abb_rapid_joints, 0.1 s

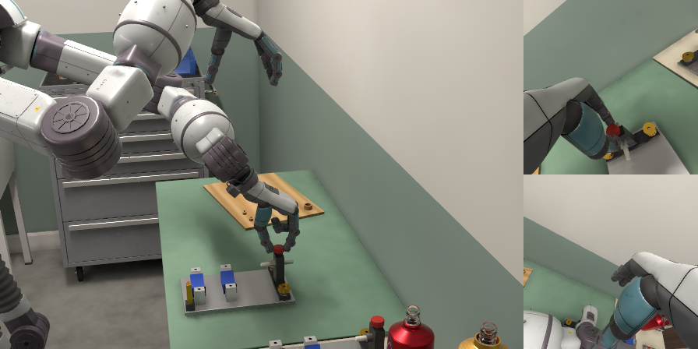R joints 88 37 -50 110 54 -104 54, 701 -123 522, 0 0 -100, 100 0 0, 119, tips 21 -14 152, 30 130 154, 6 130 155. L joints 81 7 -88 75 32 -77 84, 778 -166 119, 1 0 -100, -99 -15 -1, 8, tips 22 -38 153, 24 -78 155, 9 -55 88. Torso joints 546. Camera 699 -1644 892, 3 93 -37, 100 -3 -2
T_ROB_R: MoveAbsJ [88.3,36.9,-50.4,109.6,54.2,-104.5,54.0], vmax, fine, tool0;
T_ROB_R: g_MoveTo 119.0;
T_ROB_R: Set_thumb [21.3,-13.6,151.9];
T_ROB_R: Set_index [29.9,129.6,153.6];
T_ROB_R: Set_middle [5.7,130.3,154.5];
T_ROB_L: MoveAbsJ [80.5,6.9,-88.4,74.9,32.1,-77.1,83.8], vmax, fine, tool0;
T_ROB_L: g_MoveTo 8.4;
T_ROB_L: Set_thumb [21.7,-37.8,152.9];
T_ROB_L: Set_index [24.1,-78.1,155.2];
T_ROB_L: Set_middle [8.9,-54.9,87.6];
Set_torso [545.7];

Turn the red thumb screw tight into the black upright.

T_ROB_L: g_MoveTo 0.0;
T_ROB_L: Set_thumb [18.1,-50.3,149.9];
T_ROB_L: Set_index [27.5,-64.1,151.2];
T_ROB_L: Set_middle [8.9,-54.9,87.3];
